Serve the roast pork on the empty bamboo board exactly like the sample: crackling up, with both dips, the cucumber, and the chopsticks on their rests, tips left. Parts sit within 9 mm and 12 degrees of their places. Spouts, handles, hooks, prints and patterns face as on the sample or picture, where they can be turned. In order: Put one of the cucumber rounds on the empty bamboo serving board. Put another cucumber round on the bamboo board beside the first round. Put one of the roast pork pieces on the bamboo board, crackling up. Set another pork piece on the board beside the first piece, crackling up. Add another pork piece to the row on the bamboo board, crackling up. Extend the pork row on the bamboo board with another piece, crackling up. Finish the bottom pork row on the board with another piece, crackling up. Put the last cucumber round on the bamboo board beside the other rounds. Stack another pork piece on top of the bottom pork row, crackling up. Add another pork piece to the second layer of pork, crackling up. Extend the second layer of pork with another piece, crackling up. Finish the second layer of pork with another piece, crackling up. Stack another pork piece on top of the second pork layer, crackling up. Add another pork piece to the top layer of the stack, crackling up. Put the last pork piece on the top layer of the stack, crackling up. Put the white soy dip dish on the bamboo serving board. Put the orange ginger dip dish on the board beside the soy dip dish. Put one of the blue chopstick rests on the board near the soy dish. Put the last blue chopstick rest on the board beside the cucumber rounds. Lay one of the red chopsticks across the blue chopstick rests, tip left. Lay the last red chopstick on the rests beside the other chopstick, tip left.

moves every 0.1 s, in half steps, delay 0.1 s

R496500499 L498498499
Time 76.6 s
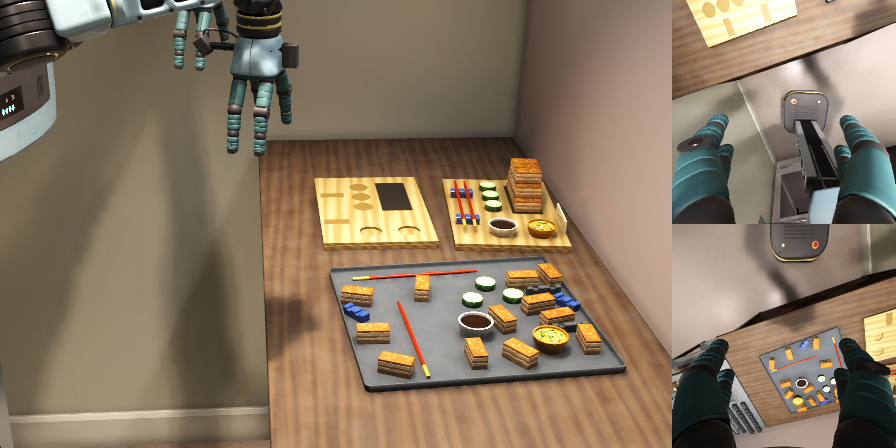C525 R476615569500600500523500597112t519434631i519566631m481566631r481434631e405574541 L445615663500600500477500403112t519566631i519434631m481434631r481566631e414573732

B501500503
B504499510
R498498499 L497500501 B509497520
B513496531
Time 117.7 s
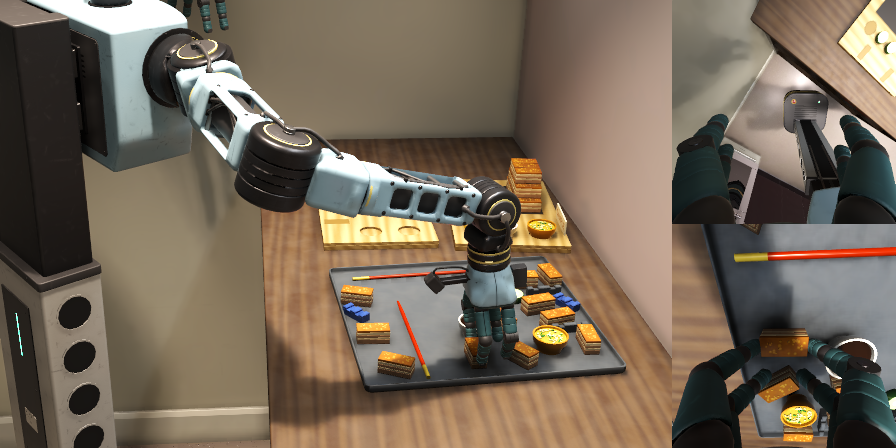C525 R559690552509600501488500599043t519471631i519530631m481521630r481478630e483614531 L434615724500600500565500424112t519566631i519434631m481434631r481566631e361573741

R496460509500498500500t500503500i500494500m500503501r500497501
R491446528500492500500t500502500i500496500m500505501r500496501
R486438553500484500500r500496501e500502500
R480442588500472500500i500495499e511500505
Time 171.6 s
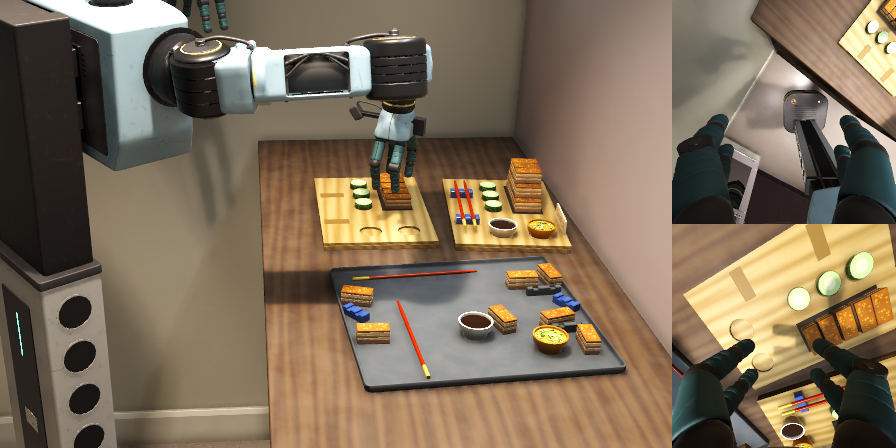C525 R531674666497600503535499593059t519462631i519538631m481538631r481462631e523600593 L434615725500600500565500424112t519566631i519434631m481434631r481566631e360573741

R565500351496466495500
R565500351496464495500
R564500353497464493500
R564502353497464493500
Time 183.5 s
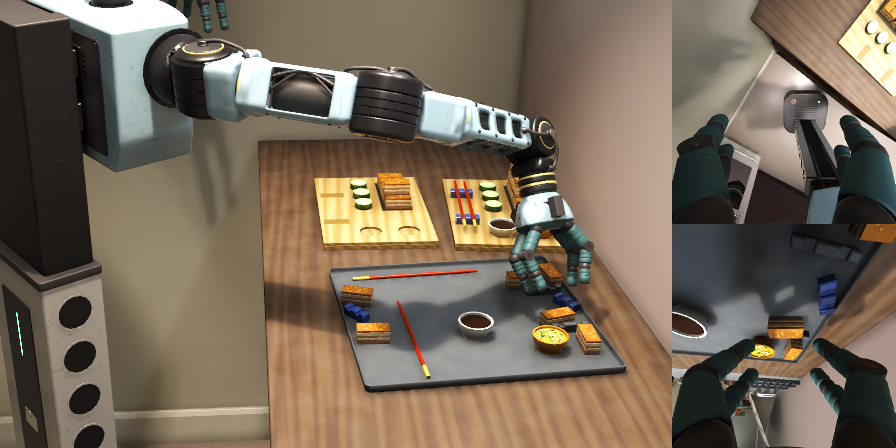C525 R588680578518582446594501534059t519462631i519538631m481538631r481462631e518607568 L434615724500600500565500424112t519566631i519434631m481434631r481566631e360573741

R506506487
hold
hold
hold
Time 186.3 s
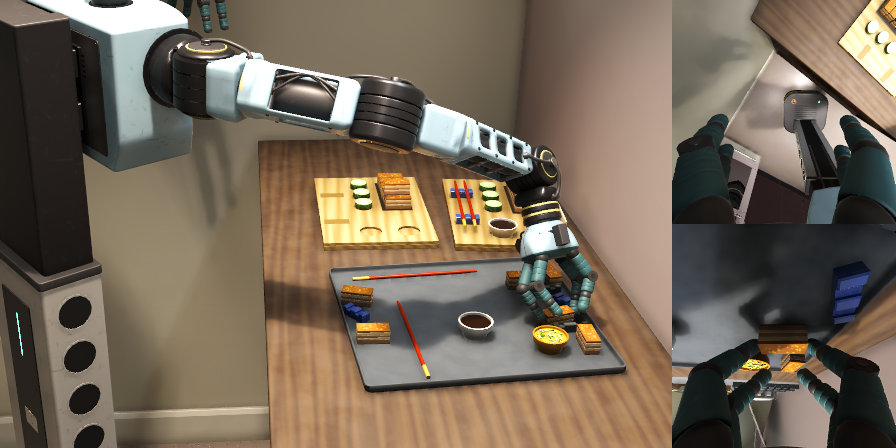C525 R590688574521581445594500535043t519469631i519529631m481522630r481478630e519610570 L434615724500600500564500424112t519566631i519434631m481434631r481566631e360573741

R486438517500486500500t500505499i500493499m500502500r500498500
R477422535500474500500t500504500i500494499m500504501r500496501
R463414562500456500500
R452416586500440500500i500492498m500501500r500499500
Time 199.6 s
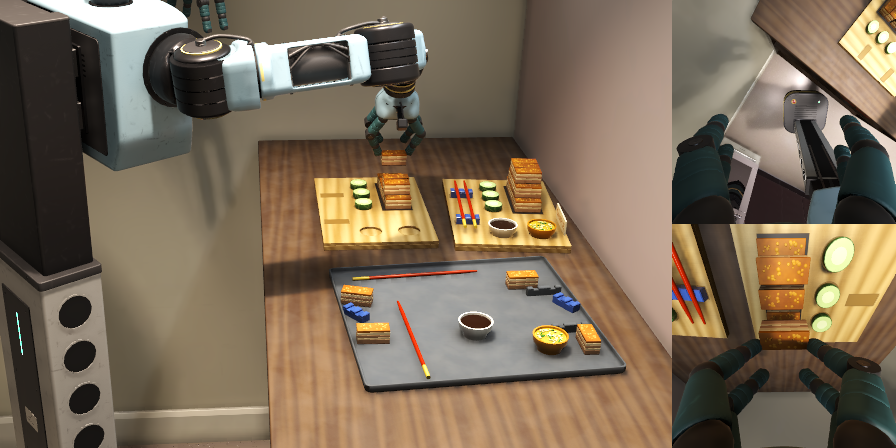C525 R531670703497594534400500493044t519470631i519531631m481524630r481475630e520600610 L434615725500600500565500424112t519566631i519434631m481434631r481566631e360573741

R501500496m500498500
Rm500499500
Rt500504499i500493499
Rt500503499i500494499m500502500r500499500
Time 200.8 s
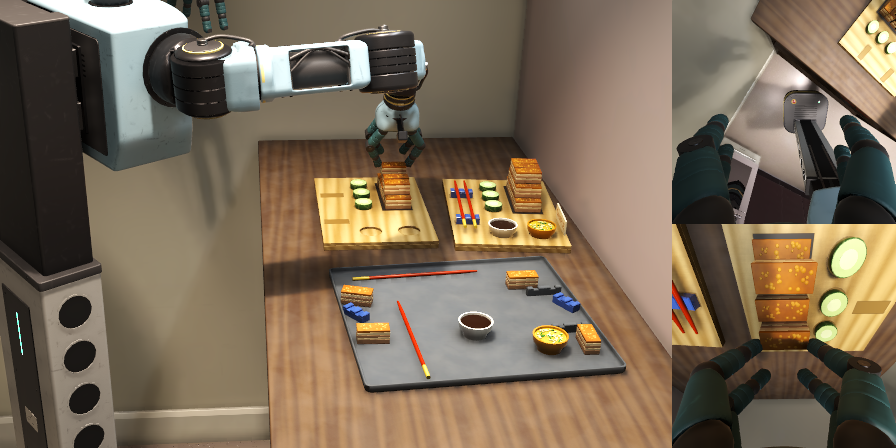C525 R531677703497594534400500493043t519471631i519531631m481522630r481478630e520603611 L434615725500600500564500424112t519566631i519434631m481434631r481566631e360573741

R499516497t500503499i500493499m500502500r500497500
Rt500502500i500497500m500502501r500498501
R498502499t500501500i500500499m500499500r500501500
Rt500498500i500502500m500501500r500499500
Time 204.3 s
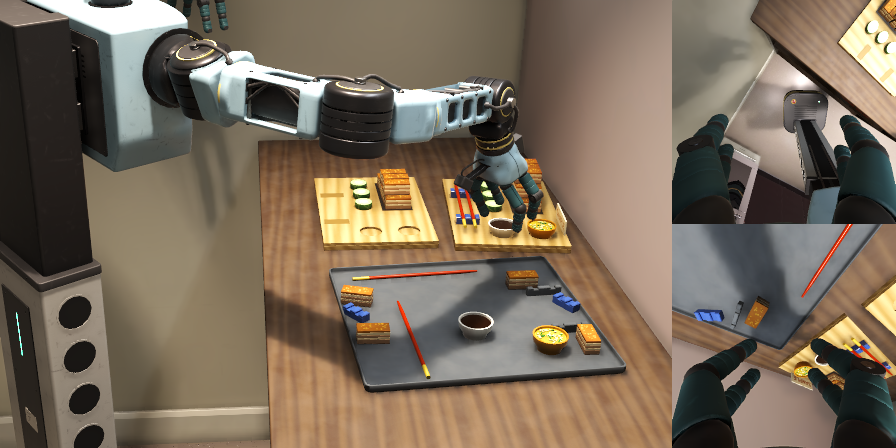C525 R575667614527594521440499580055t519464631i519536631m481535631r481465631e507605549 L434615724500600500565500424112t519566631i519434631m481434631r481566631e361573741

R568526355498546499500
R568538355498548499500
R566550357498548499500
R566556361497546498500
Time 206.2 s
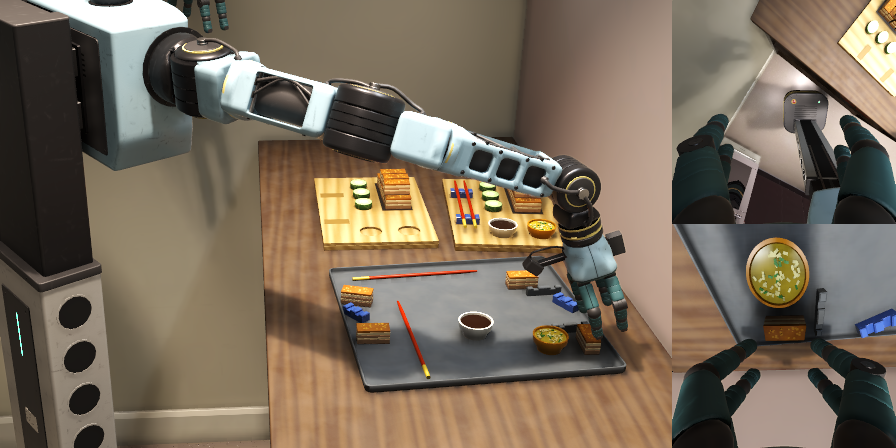C525 R601683562533594501495500600055t519464631i519536631m481535631r481465631e510607553 L434615724500600500564500424112t519566631i519434631m481434631r481566631e361573741

hold
R497508501501500498500
R500516500
R500524500499500497500
R500526500t500505500i500495500m500495500r500505500
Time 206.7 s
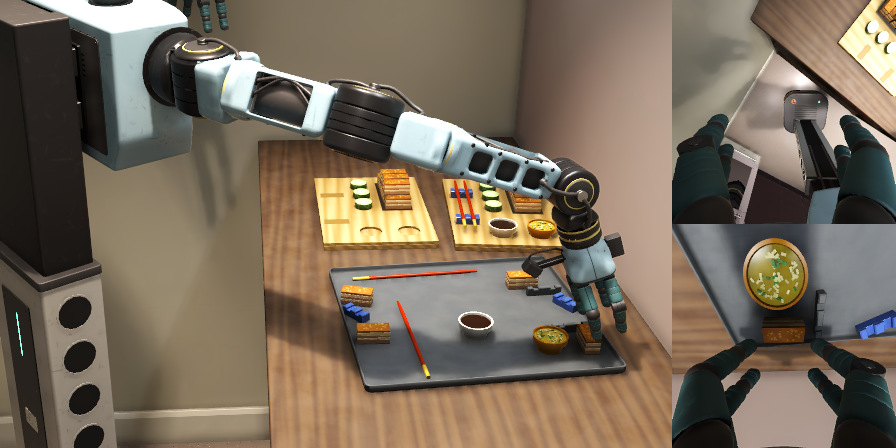C525 R601685562534594502495500600055t519464631i519536631m481535631r481465631e510608553 L434615724500600500564500424112t519566631i519434631m481434631r481566631e361573741

R497520501
R497512501t500505500i500495500r500505500
Rt500501500i500499500m500499500r500501500
Rt500504499i500494499m500495499r500505499
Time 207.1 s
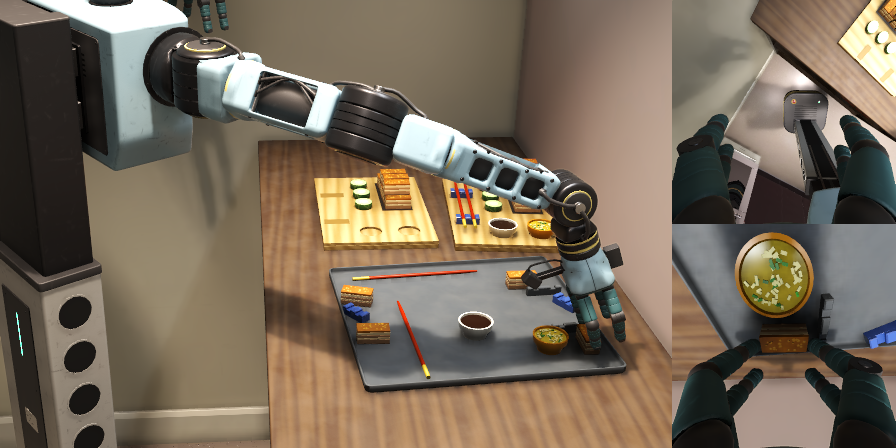C525 R601689562535594501495500600047t519468631i519532631m481531631r481469631e511609555 L434615724500600500564500424112t519566631i519434631m481434631r481566631e361573741

Rt500506499i500491499m500492499r500508499
hold
Rt500506499i500490498m500493499r500507499
Rt500506499
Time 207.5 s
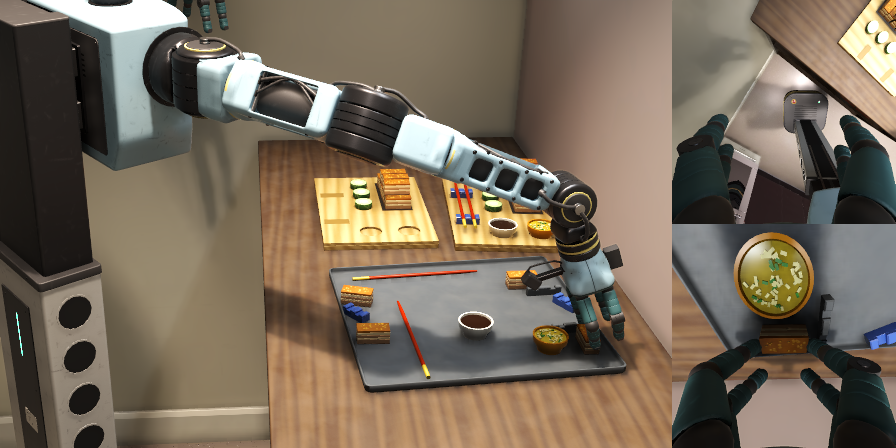C525 R601689562535594501495500600044t519470631i519531631m481525630r481475630e511609555 L434615724500600500564500424112t519566631i519434631m481434631r481566631e361573741

R497496501
R497490501i500492499m500499500r500501500
R496476502t500505499i500493499m500501500r500499500
R493458507500498500500t500504500i500495500m500503501r500497501
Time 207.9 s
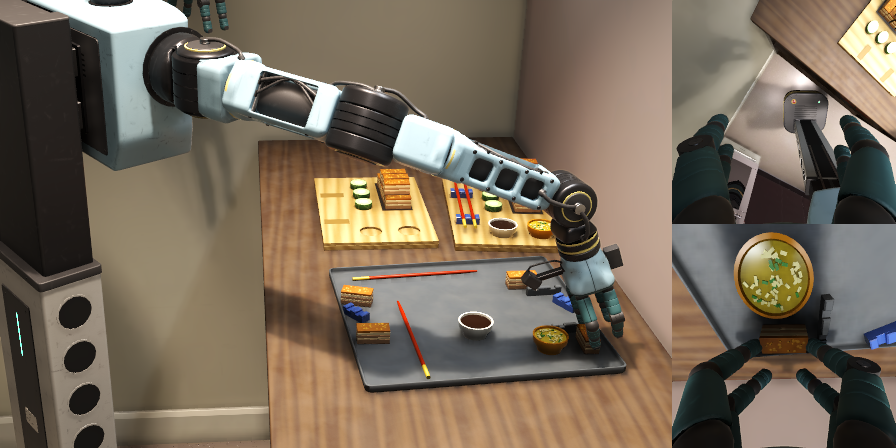C525 R601689562535594501495500600044t519470631i519530631m481521630r481479630e511609555 L434615724500600500564500424112t519566631i519434631m481434631r481566631e361573741

R484438523500492500500t500503500m500504501r500496501
R475422541500486500500i500496499m500504501
R461414573500476500500t500502500r500497500
R449414598500468500500t500503500i500495499r500499500
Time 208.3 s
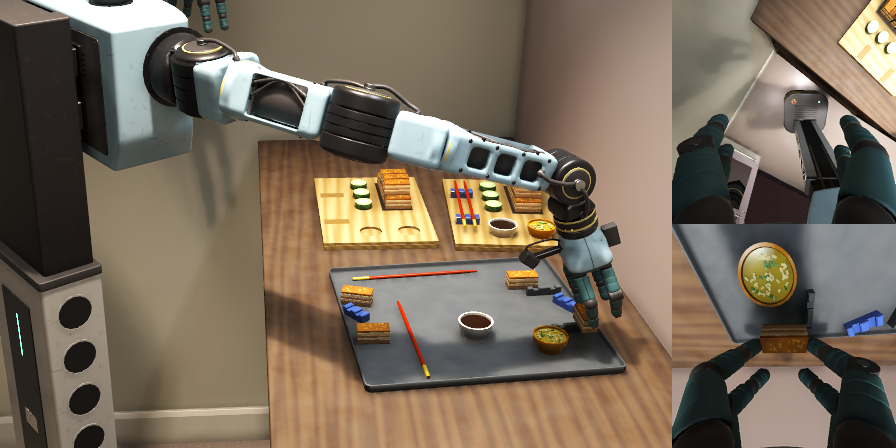C525 R600679566534594503491500600044t519470631i519531631m481524630r481476631e508607550 L434615724500600500564500424112t519566631i519434631m481434631r481566631e360573741

R440426619500462500500t500504500i500493499m500499500r500501500
R433442629502458501500t500506499i500491499m500496499r500504499
R432464635502456501500
R431480636502456501500t500505499i500492499m500498500r500502500
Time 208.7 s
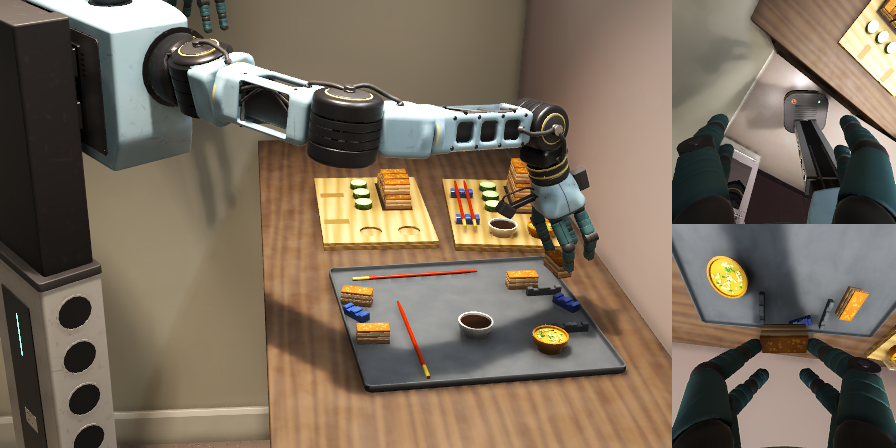C525 R590666585534594510470501596044t519470631i519531631m481525630r481475630e504606545 L434615724500600500565500424112t519566631i519434631m481434631r481566631e361573741

R431492636502456501500t500503499i500494499m500501500r500499500
R431496636502456501500i500495499m500503500r500497500
R428498637502456501500t500502500i500496500m500504501r500496501e529486536 Le501500498
R428500637501456503500
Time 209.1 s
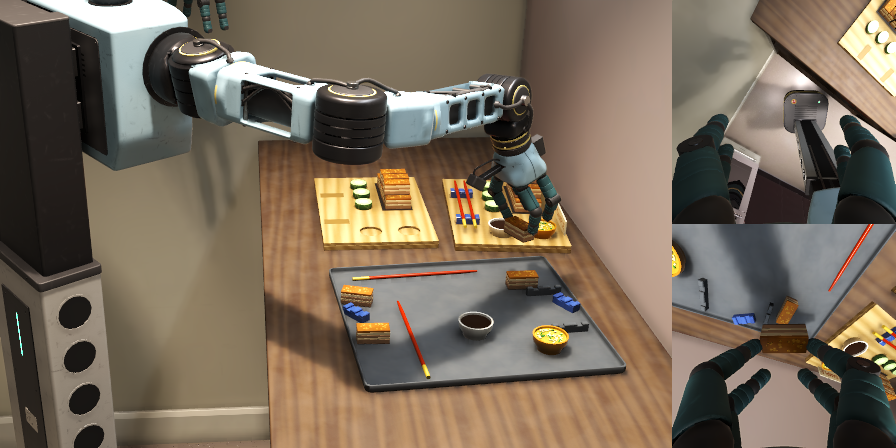C525 R578664610530594518446501584044t519470631i519531631m481524630r481476630e506605548 L434615724500600500564500424112t519566631i519434631m481434631r481566631e361573741

R431498636502456501500t500504500i500493499m500499500r500501500
R429500635501456503500t500506499i500491498m500496499r500504499
R431498636502456501500i500490498
R429498635502456501500i500492499m500498500r500502500e539476579
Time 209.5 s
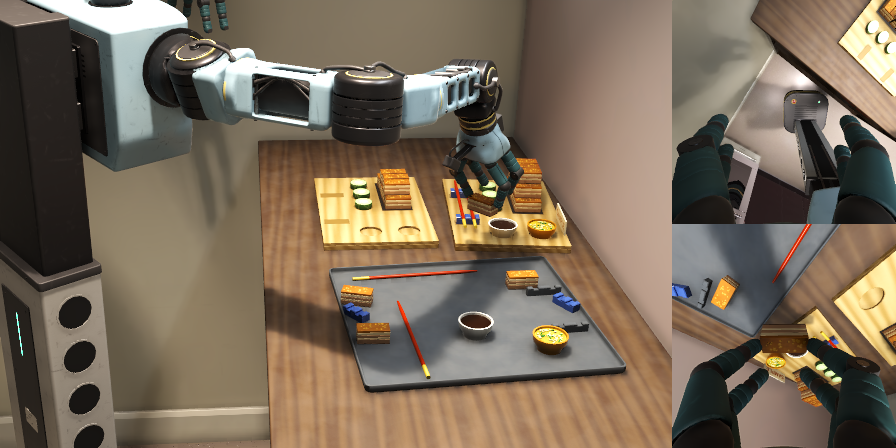C525 R567664634524594525426500567044t519470631i519531631m481525630r481475630e512602556 L434615724500600500564500424112t519566631i519434631m481434631r481566631e361573741

R431498636502456501500t500504499i500493499m500501500r500499500
R431500636502456501500i500495499
R431500636502456501500t500503500i500495499m500503501r500497501
R429500635502456501500i500496499
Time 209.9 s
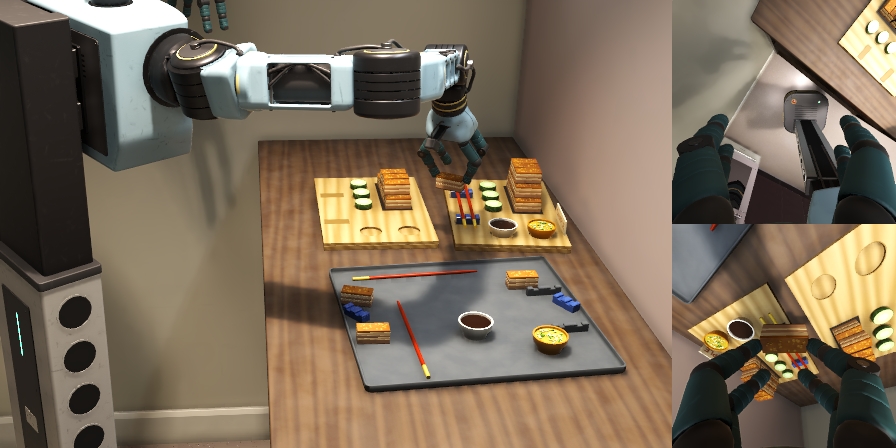C525 R555663659516594530411500545044t519470631i519531631m481523630r481477630e519598571 L434615724500600500564500424112t519566631i519434631m481434631r481566631e360573741

R429500635502456501500i500495499e516492616
R431504636500456500500
R432510635501456498500
R433520629503458499500m500501500r500499500
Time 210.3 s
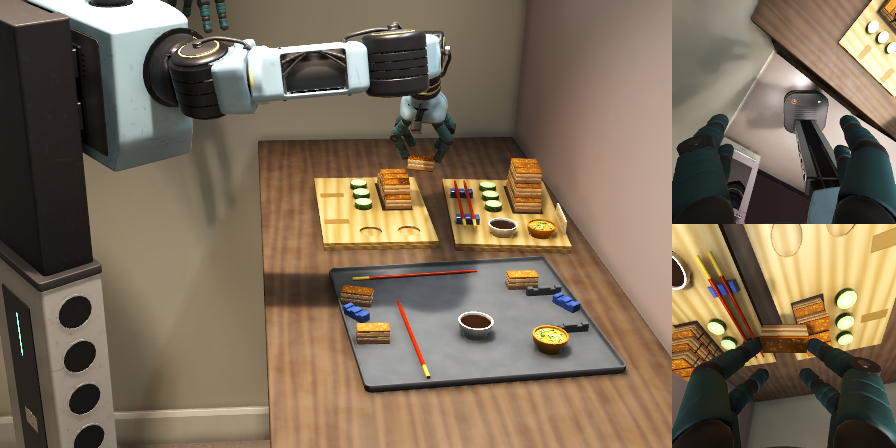C525 R543664683507594533402500520045t519470631i519531631m481525631r481475631e522597591 L434615724500600500564500424112t519566631i519434631m481434631r481566631e360573741

R441526610502464501500t500502500i500496500
R454528587502472501500e482524589
R470520557503482499500m500501500r500499500e486518558
R483512529503490499500t500503499e491512535
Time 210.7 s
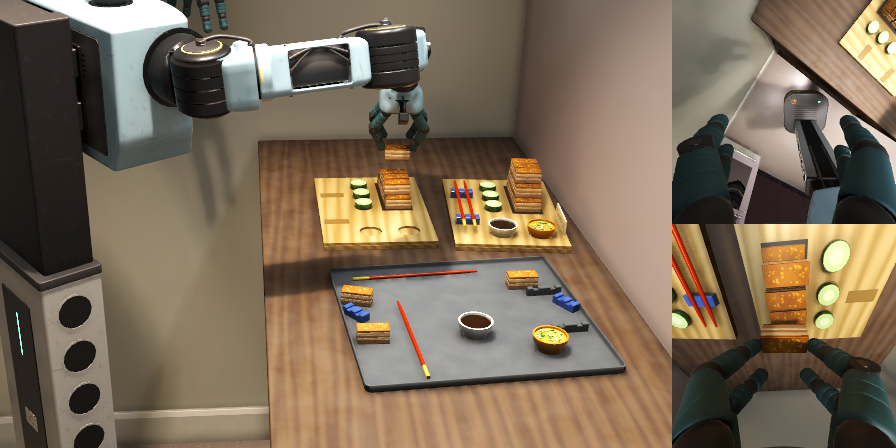C525 R532668703499594533400500497045t519470632i519531632m481526631r481474631e520601611 L434615725500600500564500424112t519566631i519434631m481434631r481566631e360573741

R492506512e495506518
Ri500495499
Rt500504499i500493498m500498499r500502499
Rt500505499i500491498m500496499r500504499
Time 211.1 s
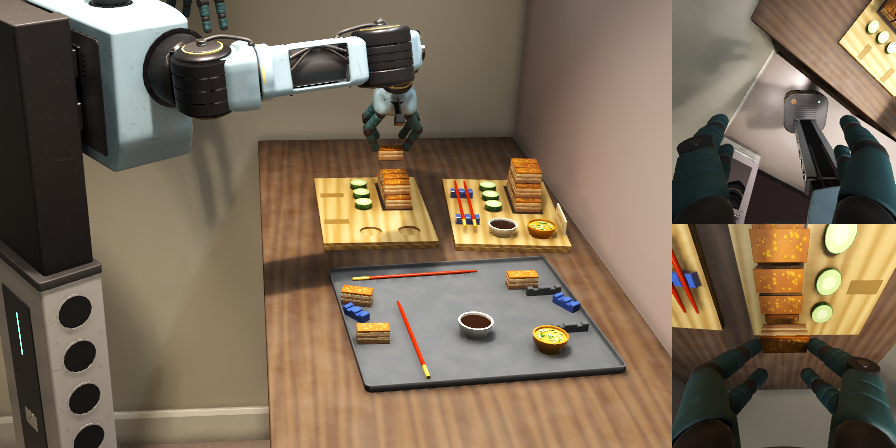C525 R530670708497594534400500492045t519470631i519531632m481527631r481473631e519602615 L434615725500600500565500424112t519566631i519434631m481434631r481566631e360573741

Ri500491498m500496499r500504499
Rt500506499i500491498m500496499r500504499
Rm500498500r500502500
R501500496t500505499i500493499m500500501r500500501
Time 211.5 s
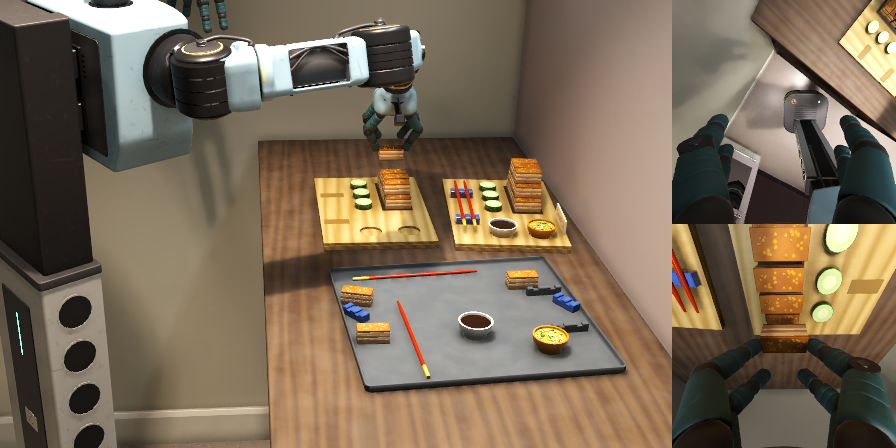C525 R530670708497594534400500492044t519471631i519530631m481523630r481477630e519602615 L434615725500600500565500424112t519566631i519434631m481434631r481566631e360573741

Rt500504500i500494500m500502501r500498501
R501500496t500503500i500495500m500503501r500497501
Rm500503500r500497500
Rt500502500i500496499r500497500
Rm500502500
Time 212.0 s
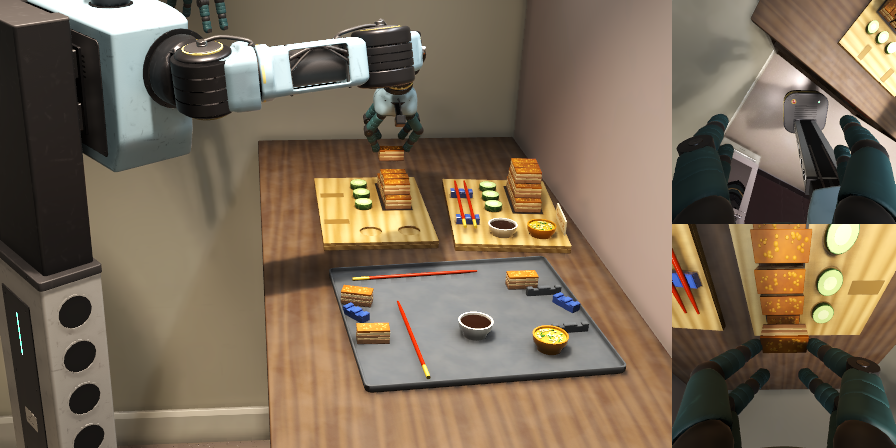C525 R530670708497594534400500492044t519470631i519531632m481525631r481476631e519602614 L434615725500600500565500424112t519566631i519434631m481434631r481566631e360573741

Rm500502500
R499504497t500503499i500495499m500501500
R499512497t500504499i500493499m500498500r500502500
R501524498t500505499i500492499m500497499r500503499
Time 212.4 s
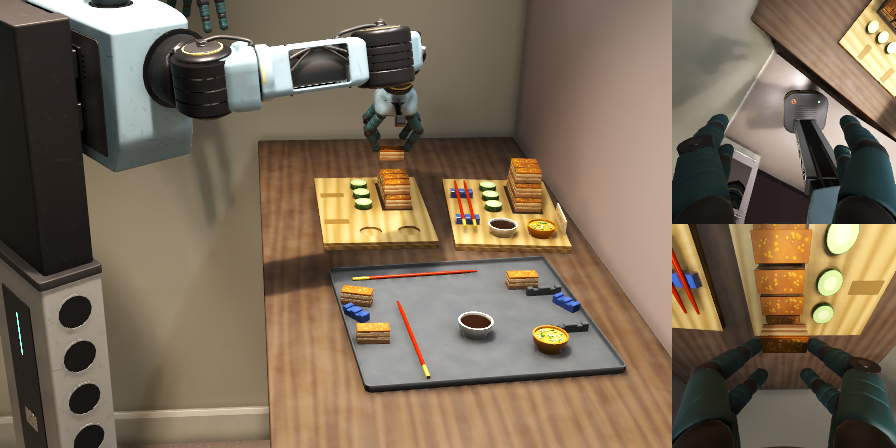C525 R530670707497594534400500492045t519470631i519531631m481526631r481474631e519602614 L434615725500600500564500424112t519566631i519434631m481434631r481566631e360573741

R503534499t500506499i500490498m500495499r500505499
R503538499i500491498
R500536500t500505499i500492499m500499500r500501500
R498526499t500504499i500494499m500501500r500499500
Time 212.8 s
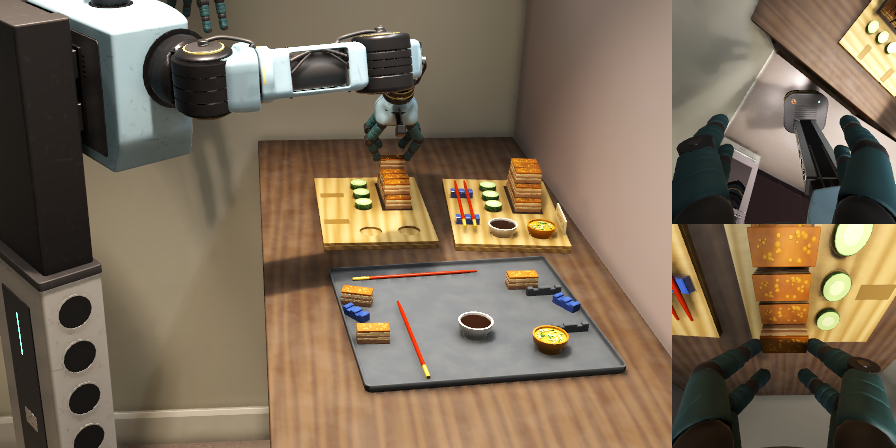C525 R531676708497594534400500492044t519470631i519530631m481523630r481477630e519605615 L434615725500600500565500424112t519566631i519434631m481434631r481566631e360573741

R498516496m500503501r500497501
R499506497t500502500i500497500m500501500r500499500
R499502497t500500501i500499500m500499500r500501500
Rt500498500i500502500m500501500r500499500
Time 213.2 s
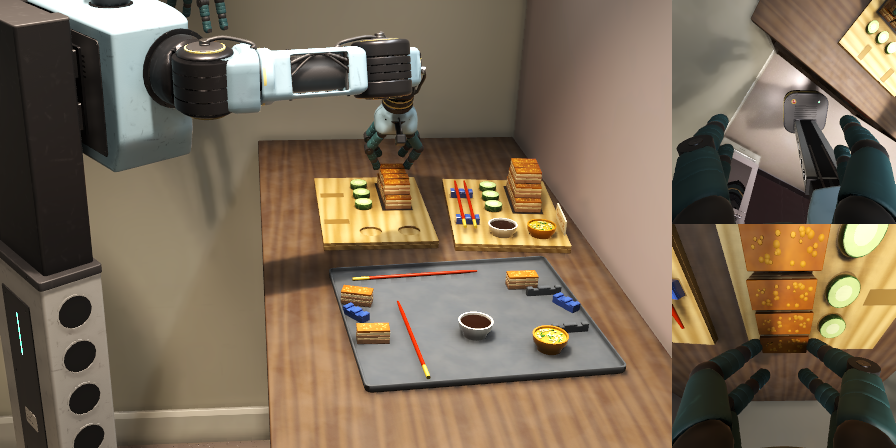C525 R531680708497594534400500492044t519470631i519531631m481524630r481476630e519607616 L434615725500600500564500424112t519566631i519434631m481434631r481566631e360573741

Rt500496500i500504500m500503500r500497500
Rt500491499i500509499m500512500r500488500
Ri500508500m500512501r500487501
Rt500496500i500503500m500510501
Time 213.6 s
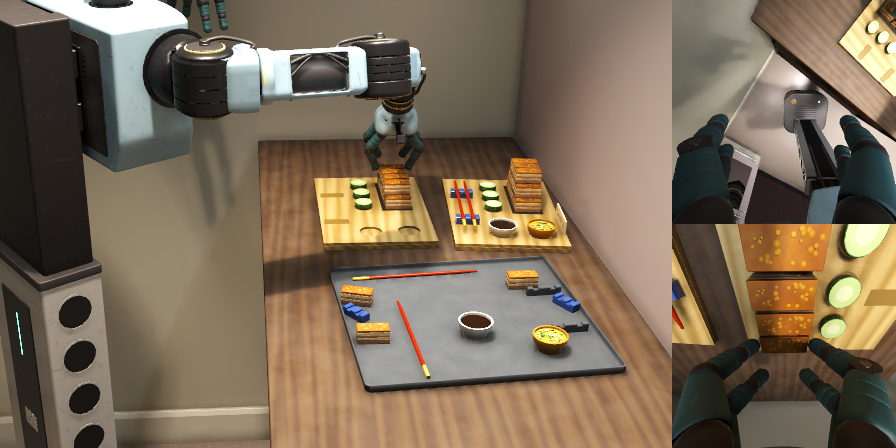C525 R531680708497594534400500492052t519466631i519535631m481527630r481473630e519607616 L434615725500600500565500424112t519566631i519434631m481434631r481566631e360573741

Rm500506500
Rt500501500m500503500
Rm500502500
Rr500499500
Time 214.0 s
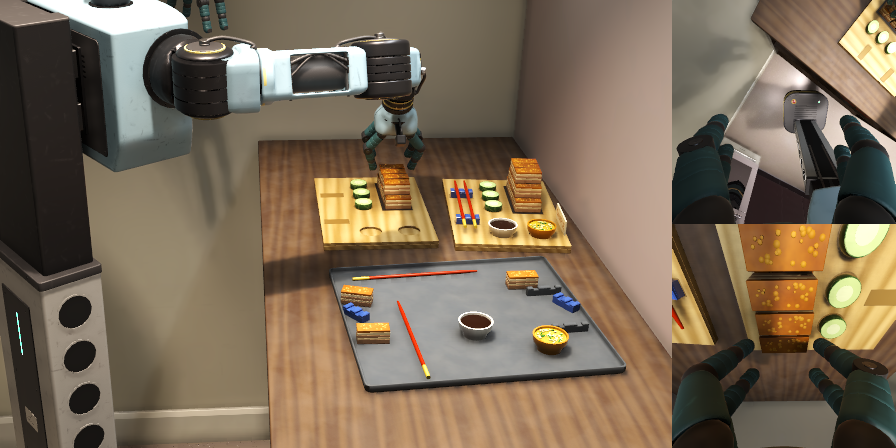C525 R531680708497594534400500492060t519462631i519538631m481537631r481463631e519607616 L434615725500600500564500424112t519566631i519434631m481434631r481566631e360573741

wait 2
R499494497
R499488497
R501476496
R501462491m500501500r500499500
R511450473498500499500e507474478
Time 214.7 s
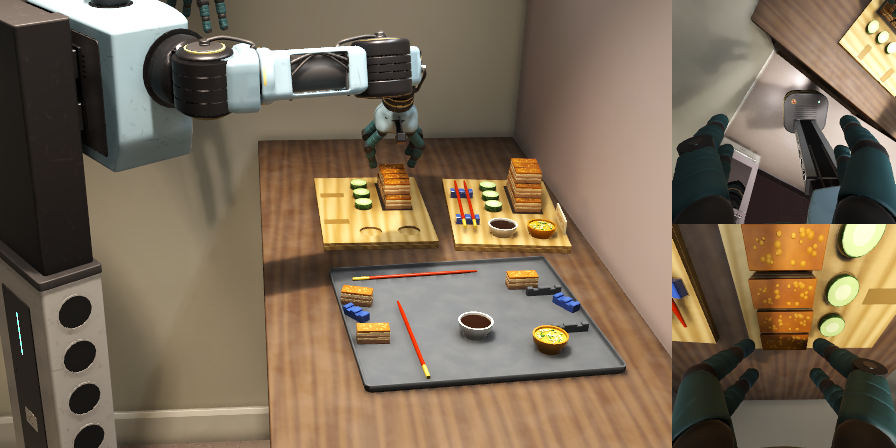C525 R531678708497594534400500493059t519462631i519538631m481537631r481463631e519607616 L434615725500600500565500424112t519566631i519434631m481434631r481566631e360573741

R522446452496500499500e510468463
R538454422493500500500e514472440
R551468395492500502500e515478423
R563482376490500501500
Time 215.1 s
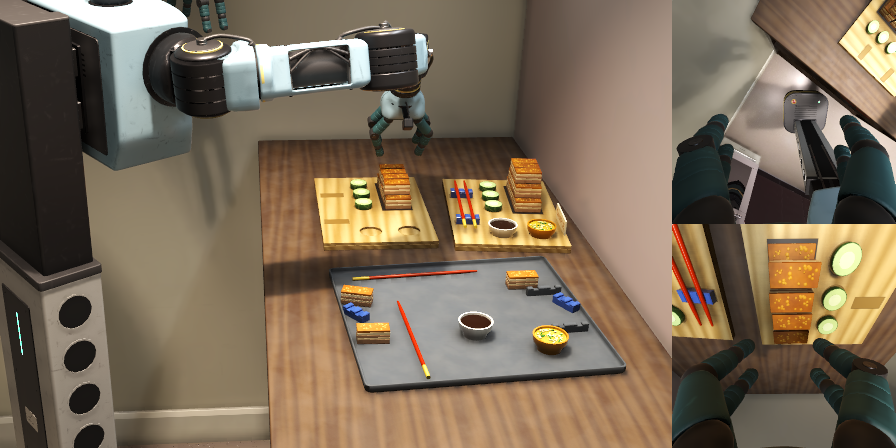C525 R535669701498595533400500493059t519462631i519538631m481538631r481462631e521601609 L434615725500600500565500424112t519566631i519434631m481434631r481566631e360573741

R567492367488500499500
R569498361488500499500
R569500361488500499500
R571500360488500499500e493500421
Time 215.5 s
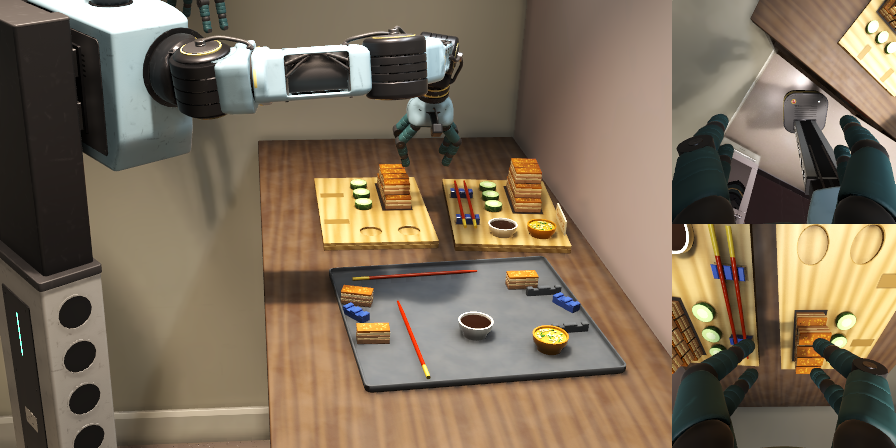C525 R546667678498596527400500493059t519462631i519538631m481538631r481462631e523600591 L434615725500600500565500424112t519566631i519434631m481434631r481566631e360573741

R570500362487498498500e488498427
R570500362487498498500e487500436
R569500361487500498500e487502443
R569508361487500501500
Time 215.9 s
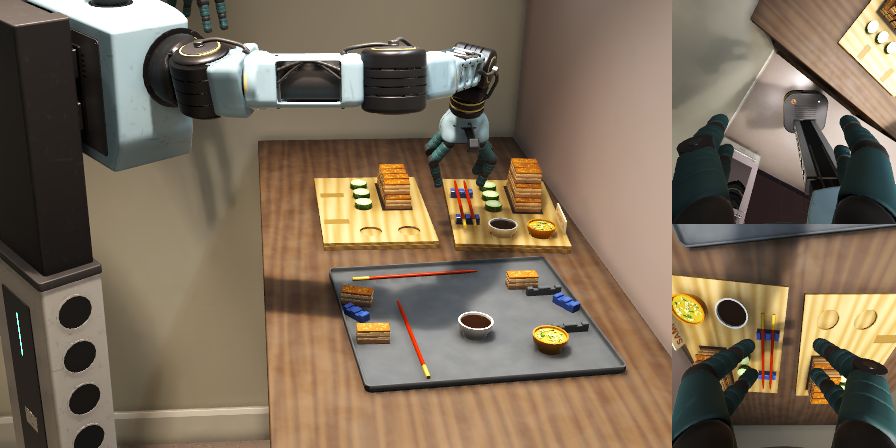C525 R559667653499598521400500492059t519462631i519538631m481538631r481462631e521600577 L434615724500600500565500424112t519566631i519434631m481434631r481566631e360573741

R569514361488500499500
R568530365488500499500
R563544373487500498500
R552556397
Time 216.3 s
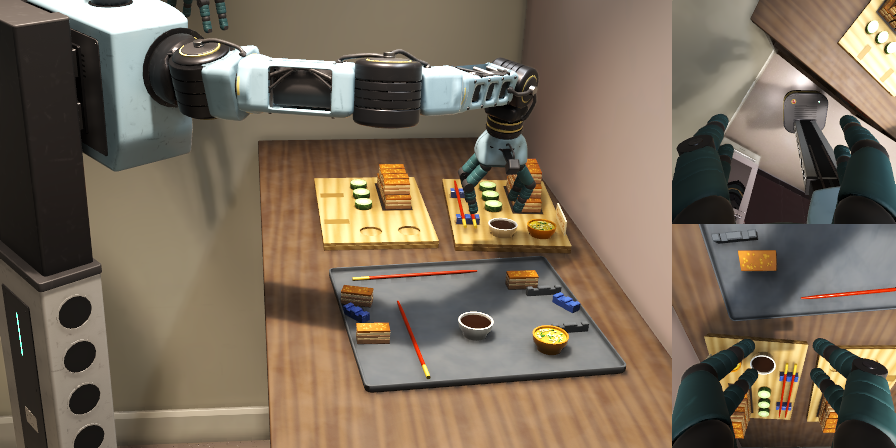C525 R572670629498599514400500492059t519462631i519538631m481538631r481462631e518602568 L434615724500600500565500424112t519566631i519434631m481434631r481566631e360573741

R538562422492500497500
R522556452
R511546473
R502530489
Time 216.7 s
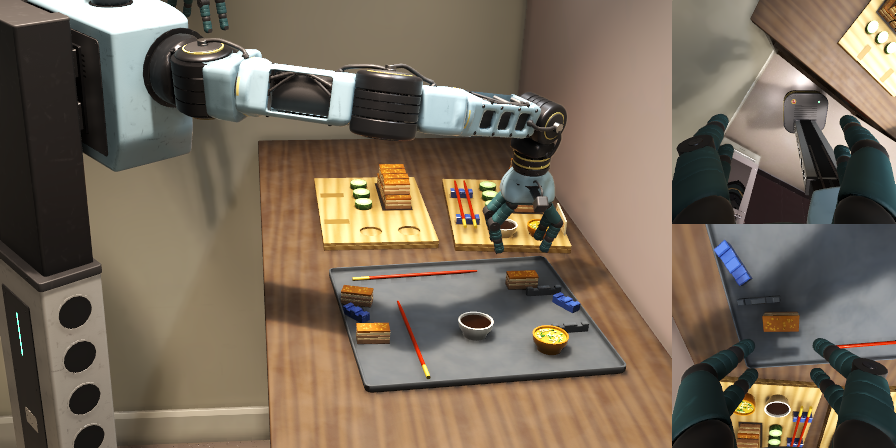C525 R580680614499600510400500492059t519462631i519538631m481538631r481462631e518606567 L434615724500600500565500424112t519566631i519434631m481434631r481566631e360573741

R498516496
R498506499498500499500
hold
hold
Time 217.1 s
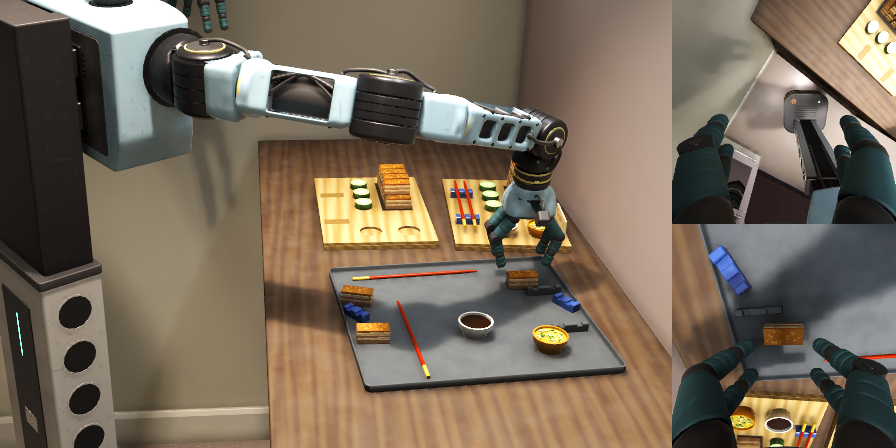C525 R580684612499600509400500492059t519462631i519538631m481538631r481462631e518607568 L434615724500600500564500424112t519566631i519434631m481434631r481566631e360573741

hold
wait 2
R496496502
hold
R496498502
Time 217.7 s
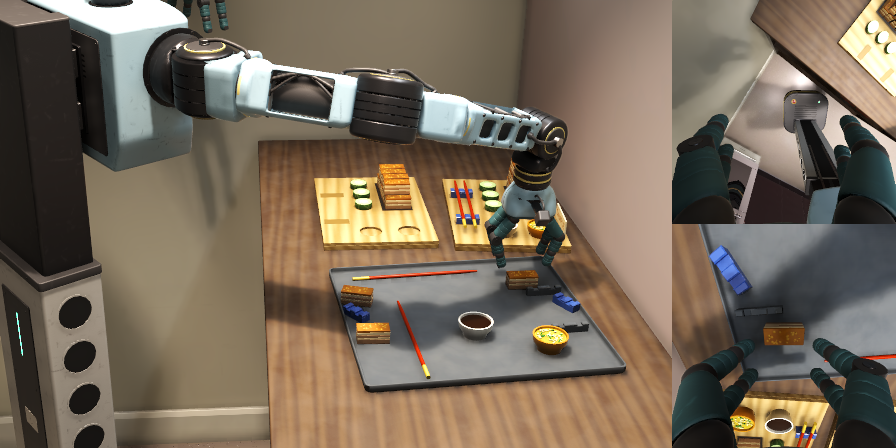C525 R580684612499600509400500492059t519462631i519538631m481538631r481462631e518607568 L434615724500600500564500424112t519566631i519434631m481434631r481566631e360573741

hold
hold
R497508501500502500500e503496507
R497520501
R497528501
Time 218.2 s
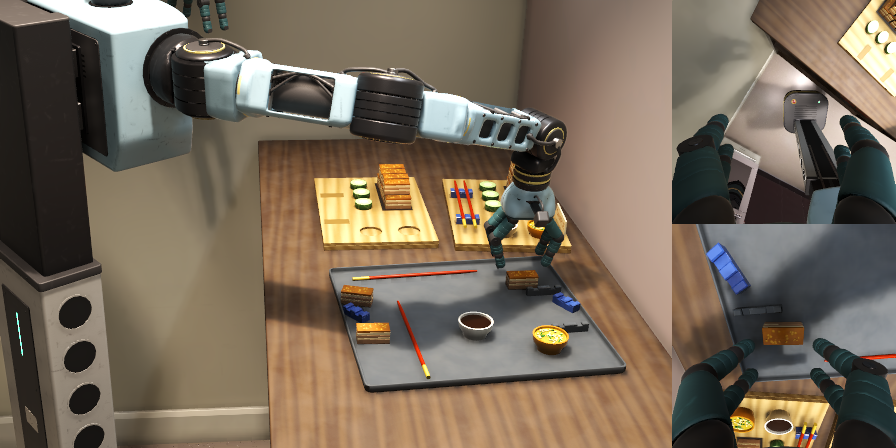C525 R580685613499600509400500492059t519462631i519538631m481538631r481462631e518607569 L434615724500600500565500424112t519566631i519434631m481434631r481566631e360573741

R498530499t500505500i500495500m500495500r500505500
R497524498
R498514499t500505500i500495500m500495500r500505500
R497506501t500505500i500495500m500495500r500505500
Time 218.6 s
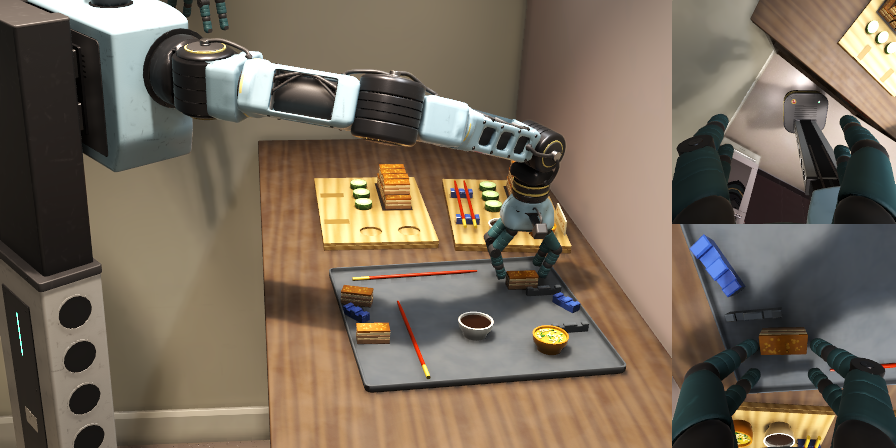C525 R580690613499600509400500493052t519466631i519534631m481534631r481466631e519609570 L434615724500600500564500424112t519566631i519434631m481434631r481566631e360573741

Rt500505500i500495500m500495500r500505500
Rt500501500i500498500m500498500r500502500
Rt500503500i500493499m500494499r500506499
Rt500505499i500491498m500493498r500508498
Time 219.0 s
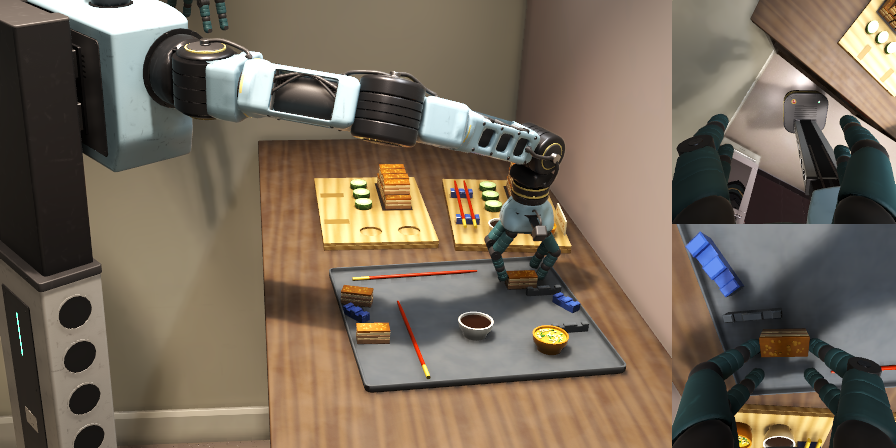C525 R580691613499600509400500493047t519469631i519532631m481530631r481470631e519609571 L434615724500600500564500424112t519566631i519434631m481434631r481566631e360573741

Rt500507499i500490498m500492498r500509498
R497496498t500507499i500490498m500494499
R496490499m500496500
R497476501500502500500
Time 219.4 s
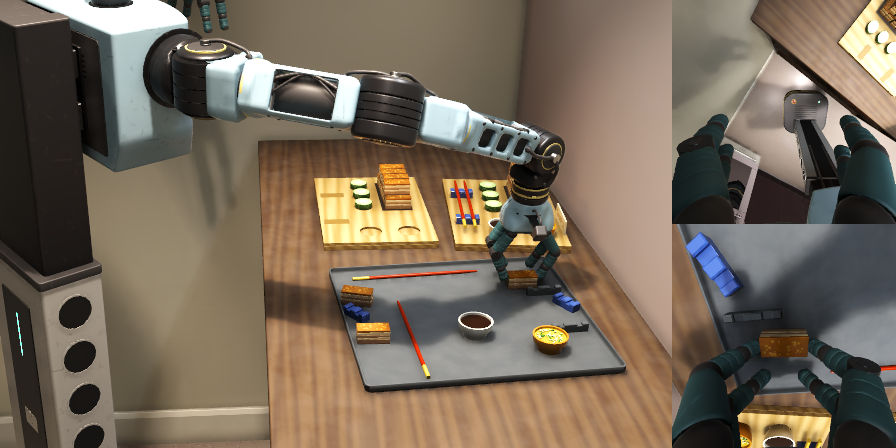C525 R580691613499600509400500493044t519470631i519530631m481523629r481478629e519609571 L434615724500600500565500424112t519566631i519434631m481434631r481566631e360573741

R495460504500504500500t500505499i500491498m500500501r500500501
R488440514500516500500t500504500i500493499m500502501r500498501
R481422528500530500500t500503500i500495500m500504501r500496501
R469412547500552500500i500496500r500496501
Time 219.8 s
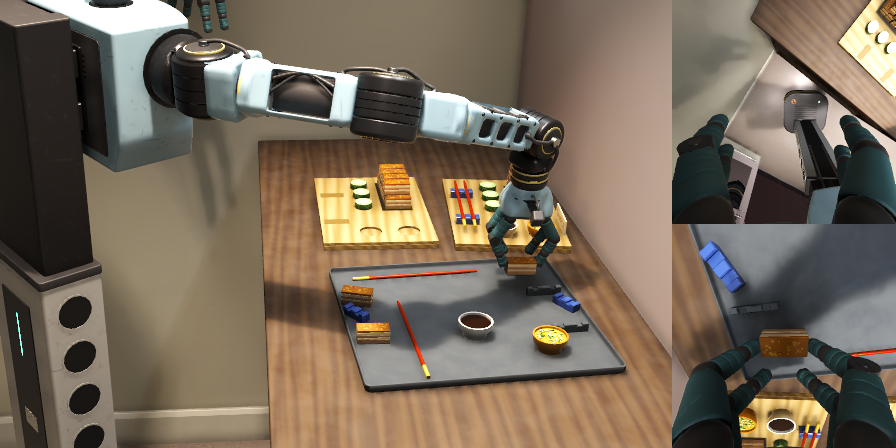C525 R579683614500600509400500498044t519470631i519530631m481522630r481478630e518607568 L434615724500600500565500424112t519566631i519434631m481434631r481566631e360573741

R460410564500570500500t500502499m500504500r500496500e496468495
R452418576500582500500i500496499m500503500e502464508
R448432581499588502500r500498500
R449454584501590503500t500505500i500492499m500498500r500503500
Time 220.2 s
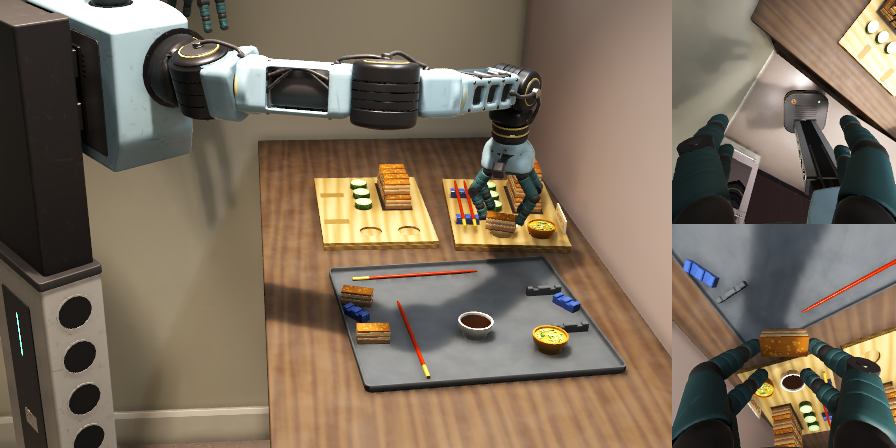C525 R573668626504600508408501540045t519470631i519531631m481526631r481474630e517602567 L434615724500600500565500424112t519566631i519434631m481434631r481566631e360573741

R449474584502592501500t500507499i500490498m500495499r500505499
R448486585502592501500m500494499r500506499
R447494583500592500500i500490498
R446498584502590501500t500505499i500491499m500499500r500501500e514484565
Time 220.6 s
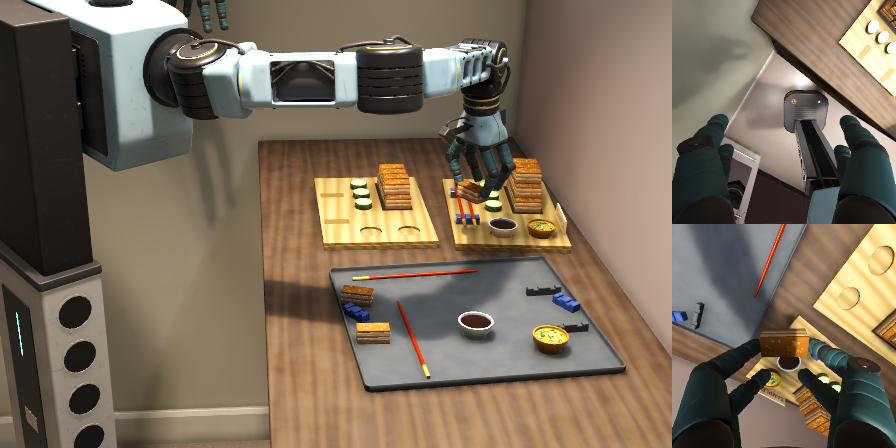C525 R564663641507600505444500583044t519471631i519530631m481522630r481478630e519598572 L434615724500600500564500424112t519566631i519434631m481434631r481566631e360573741

R447498583502592501500t500504499i500493499m500502500r500498500e511480567
R449498584502592501500t500503500i500494499m500504501r500496501
R447498583500592500500t500502500i500495499m500504501r500496501
R450498582500592500500m500504501r500496501
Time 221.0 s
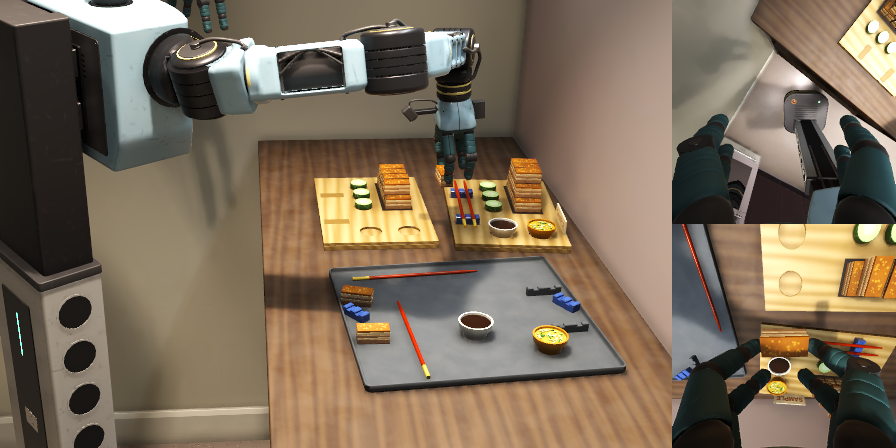C525 R555663656508600500498500600044t519470631i519531631m481524630r481477630e521595584 L434615725500600500564500424112t519566631i519434631m481434631r481566631e360573741

R448498581501592498500t500504499m500501500r500499500
R448498581503592499500t500505499i500493499m500499500r500501500e494494588
R448498581503590499500t500506499i500492499m500497499r500503499e489494589
R450498582503590499500i500491498m500496499r500504499e485500591
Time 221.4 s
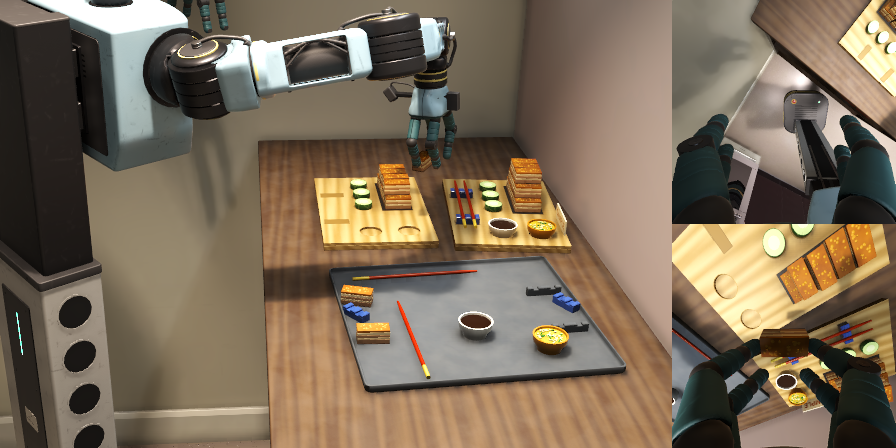C525 R546663671507600495552500585044t519470631i519531631m481525631r481475630e521594599 L434615725500600500564500424112t519566631i519434631m481434631r481566631e360573741

R450500582500590500500m500497499r500503499e478504591
R451502580500590500500t500505499i500492499m500499500r500501500e473508590
R452504579501588498500t500504499i500493499m500501500r500499500e469510583
R457508568501576498500t500503500i500494500m500503501r500497501e470514571
